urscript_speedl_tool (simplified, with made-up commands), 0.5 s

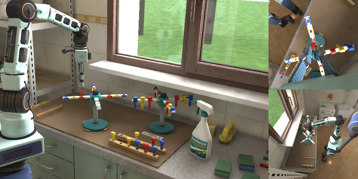R -259 527 1584, -1 100 0, -22 0 98, 13. Base. Camera 1695, 1 33 94, 100 -4 0

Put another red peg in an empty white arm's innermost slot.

speedl(in_tool([0.000, 0.002, 0.071, 0.00, 0.00, 0.00]), a=5)
rq_move(255)
set_base([0.000, 0.000, 0.000])
